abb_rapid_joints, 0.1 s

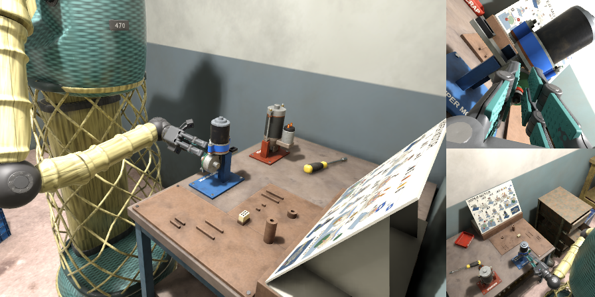R joints 27 20 80 117 -67 101 48, 443 111 93, 100 0 0, 0 -76 64, 14. Torso joints 820. Base. Camera 1003 -466 490, -57 69 -43, 75 66 6
MoveAbsJ [27.4,19.8,79.7,116.7,-66.9,101.4,47.6], vmax, fine, tool0;
g_MoveTo 14.2;
Set_torso [820.0];
Set_base [0.0,0.0,0.0];

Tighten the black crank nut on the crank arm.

MoveAbsJ [27.2,20.9,79.1,115.7,-67.1,100.9,49.7], vmax, fine, tool0;
